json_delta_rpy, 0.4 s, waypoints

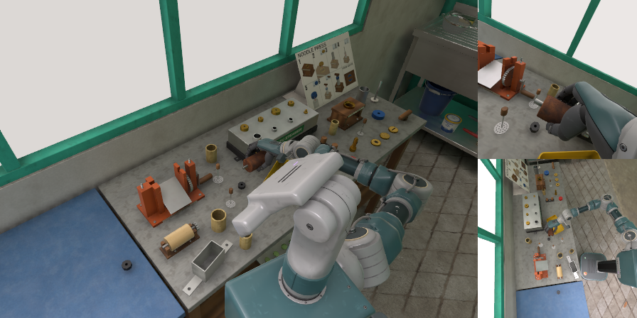R 606 -256 147, 24 35 -90, 92 22 33, 43, tips 16 18 124, 20 77 125, 3 76 125, -12 75 121, -28 76 109. Base. Camera -123 232 1005, 62 -36 -69, -47 -88 3

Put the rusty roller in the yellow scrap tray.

{"arm": {"position": {"x": -29.4, "y": -117.2, "z": -54.3}, "rotation": {"roll": -2.2, "pitch": 9.0, "yaw": 0.1}, "grip": 0.30, "thumb": {"thumb_x": -1.0, "thumb_y": 38.0, "thumb_z": -14.0}, "index": {"index_x": 0.0, "index_y": -20.8, "index_z": -4.9}, "middle": {"middle_x": 0.6, "middle_y": -8.4, "middle_z": -2.2}, "ring": {"ring_x": 0.7, "ring_y": -3.5, "ring_z": -0.5}, "little": {"little_x": 0.3, "little_y": -1.7, "little_z": 0.0}}, "base": {"forward": -0.1, "left": 0.0, "turn_left": 0.0}}
